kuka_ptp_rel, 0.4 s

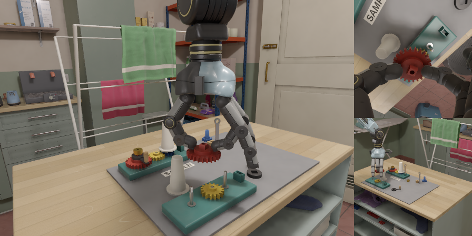R joints -19 41 -33 111 34 38 131, 674 -71 984, 1 0 -100, -97 -24 0, 29, tips 0 -29 158, 30 94 176, 0 24 161, -30 95 176. Torso joints 605. Camera 502 322 1163, 50 -83 -26, -86 -51 -3

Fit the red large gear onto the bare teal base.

PTP_REL {A1 -5.35, A2 1.98, A3 -0.72, A4 0.70, A5 3.96, A6 -0.89, A7 13.60}
GRIP(14.6)
